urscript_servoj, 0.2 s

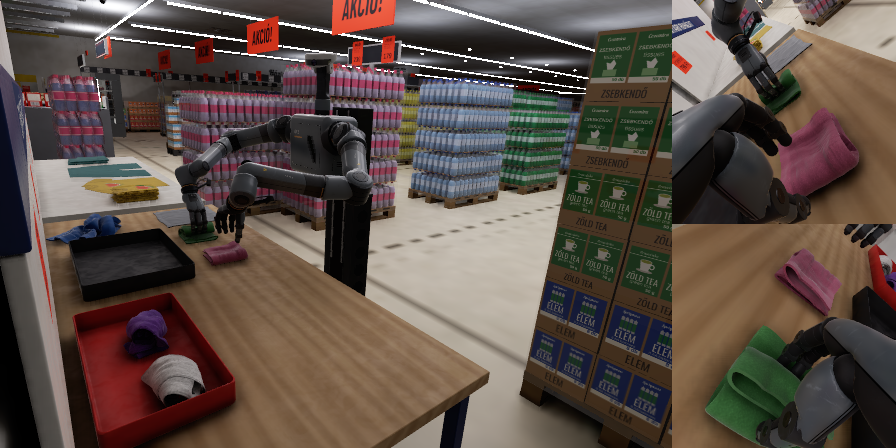R joints 50 62 -65 102 98 -52 -47, 533 -155 42, 0 -7 -100, 7 99 -7, 60, tips 17 9 124, 27 86 125, 6 86 125, -16 85 121. L joints 29 56 -24 97 105 -78 -63, 537 211 119, -1 -17 -99, 0 99 -17, 55, tips 17 -11 123, 27 -82 125, 6 -83 125, -16 -83 121. Torso joints 674. Base. Camera 1008 1384 537, -58 -76 -29, -80 60 4
servoj([0.8778, 1.0840, -1.1352, 1.7723, 1.7073, -0.9148, -0.8273]) # right
rq_move(96) # right
set_thumb([0.017, 0.009, 0.124]) # right
set_index([0.027, 0.086, 0.125]) # right
set_middle([0.006, 0.086, 0.125]) # right
set_ring([-0.016, 0.085, 0.121]) # right
servoj([0.5057, 0.9810, -0.4196, 1.6878, 1.8273, -1.3589, -1.1056]) # left
rq_move(110) # left
set_thumb([0.017, -0.011, 0.123]) # left
set_index([0.027, -0.082, 0.125]) # left
set_middle([0.006, -0.083, 0.125]) # left
set_ring([-0.016, -0.083, 0.121]) # left
set_torso([0.674])
set_base([0.000, 0.000, 0.0000])

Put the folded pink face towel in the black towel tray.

servoj([0.8698, 1.0804, -1.1265, 1.7696, 1.7221, -0.9073, -0.8399]) # right
rq_move(90) # right
set_thumb([0.017, 0.007, 0.124]) # right
set_ring([-0.016, 0.086, 0.121]) # right
set_index([0.027, -0.081, 0.125]) # left
